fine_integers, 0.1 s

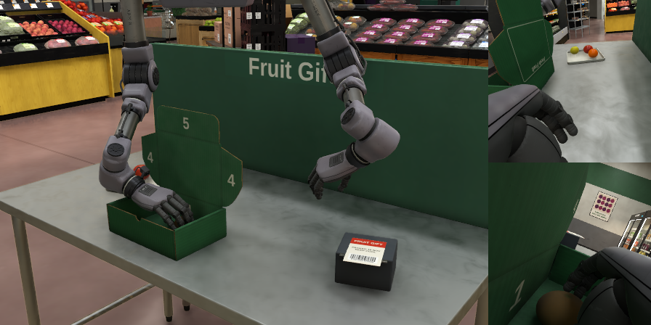R 272 -41 831, -6 50 -87, 49 77 41, 54, tips 16 13 124, 24 82 125, 5 82 125, -14 82 122, -36 83 110. L 214 353 926, -48 -1 -88, 5 100 -3, 36, tips 15 -22 124, 23 -73 126, 5 -72 125, -13 -72 122, -34 -73 109. Base. Camera 1557 335 1423, -94 -15 -31, -15 99 -2
27185,-4066,83100,-7085,-27805,-7188,5396,1552,1335,12393,2369,8218,12543,500,8245,12523,-1389,8175,12158,-3551,8256,10954,21447,35305,92641,-746,-26415,300,3578,1523,-2165,12422,2277,-7251,12550,500,-7233,12484,-1303,-7229,12203,-3351,-7301,10920,0,0,0

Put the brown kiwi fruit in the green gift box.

27093,-4119,82999,-7081,-27802,-7183,6055,1456,655,12393,2405,8244,12543,500,8298,12519,-1415,8152,12160,-3546,8280,10950,21433,35281,92636,-747,-26413,303,3640,1527,-2190,12430,2296,-7231,12496,500,-7238,12480,-1313,-7244,12207,-3310,-7325,10919,3,1,-2
